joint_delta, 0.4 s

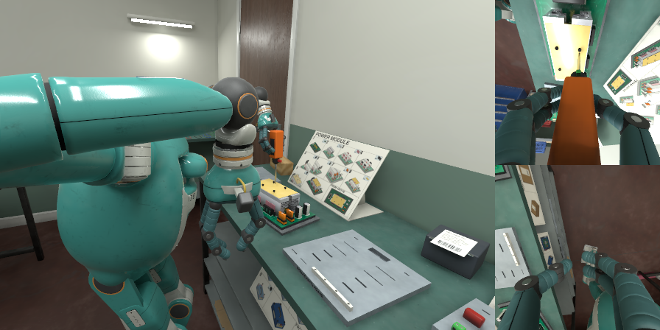R joints 101 122 -74 132 -65 92 19, 269 -397 221, 0 1 -100, -97 -25 0, 14, tips 0 -16 145, 12 14 146, -12 15 146. L joints 104 89 -76 119 -66 58 82, 452 179 242, 26 -47 -85, 86 51 -1, 35, tips 0 26 145, 12 -26 146, -12 -26 146. Torso joints 467. Base. Camera 261 -755 482, 8 95 -31, 100 -8 2

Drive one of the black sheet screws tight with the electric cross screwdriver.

R501499502499501501501500t500501500i500499500m500500500 L496497495501495499500485t500470487i500525491m500525491 B500500500
